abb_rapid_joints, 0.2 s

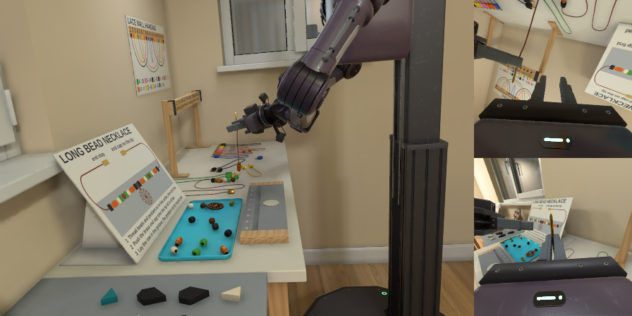R joints -25 48 -17 104 -3 33 -150, 442 -176 208, 71 71 0, 71 -71 -1, 4. L joints 39 27 -106 107 56 -37 49, 447 -80 221, 84 -47 -28, 41 88 -25, 26. Torso joints 836. Base. Camera 305 1141 417, 11 -96 -24, -99 -9 -8
T_ROB_R: MoveAbsJ [-24.9,48.1,-17.0,104.1,-3.5,32.6,-149.9], vmax, fine, tool0;
T_ROB_R: g_MoveTo 3.8;
T_ROB_L: MoveAbsJ [39.3,26.6,-105.6,106.5,55.8,-37.2,48.5], vmax, fine, tool0;
T_ROB_L: g_MoveTo 26.4;
Set_torso [835.7];
Set_base [0.0,0.0,0.0];

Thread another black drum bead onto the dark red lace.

T_ROB_R: MoveAbsJ [-26.6,48.7,-16.2,105.6,-2.8,32.4,-149.8], vmax, fine, tool0;
T_ROB_R: g_MoveTo 0.0;
T_ROB_L: MoveAbsJ [37.6,30.1,-100.5,107.8,50.3,-45.8,58.0], vmax, fine, tool0;
Set_base [-0.1,0.2,0.0];
